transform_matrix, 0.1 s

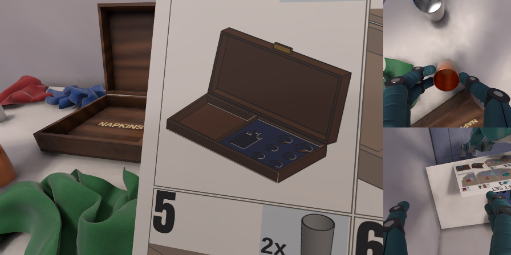R 310 -393 476, 0 0 -100, 0 100 0, 126, tips 0 -75 146, 12 74 147, -12 74 147. L 306 367 54, -1 0 -100, 61 79 0, 38, tips 0 28 146, 12 -28 146, -12 -28 146. Base. Head 17 29. Camera 195 27 204, 84 26 -48, 30 -96 0
right matrix: -1.000 0.001 0.002 0.310 0.001 1.000 -0.001 -0.393 -0.002 -0.001 -1.000 0.476; gripper: 0.126; thumb: 0.000 -0.075 0.146; index: 0.012 0.074 0.147; middle: -0.012 0.074 0.147
left matrix: -0.790 0.612 -0.006 0.306 0.612 0.790 -0.001 0.367 0.004 -0.005 -1.000 0.054; gripper: 0.038; thumb: 0.000 0.028 0.146; index: 0.012 -0.028 0.146; middle: -0.012 -0.028 0.146
base: 0.000 0.000 0.000
head: 0.301 0.498

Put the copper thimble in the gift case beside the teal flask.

left matrix: -0.791 0.612 -0.006 0.306 0.612 0.791 -0.001 0.367 0.004 -0.005 -1.000 0.054; gripper: 0.032; thumb: 0.000 0.022 0.144; index: 0.012 -0.024 0.146; middle: -0.012 -0.024 0.146
head: 0.299 0.497
